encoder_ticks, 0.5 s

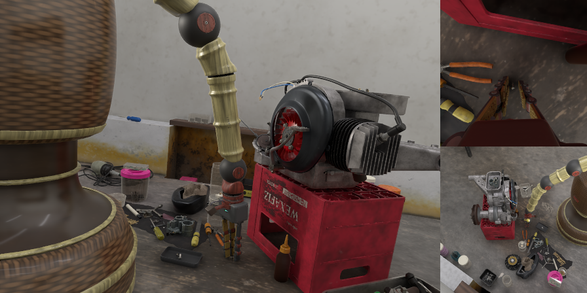R joints 26 117 2 47 0 7 -12, 532 -240 23, 11 -5 -99, -24 -97 2, 24. Torso joints 3. Camera -237 -807 538, 74 65 -18, 67 -74 10
2339,3374,2071,2582,2051,2130,1914,24,3

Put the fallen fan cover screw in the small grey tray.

2336,3371,2075,2588,2051,2124,1917,7,2
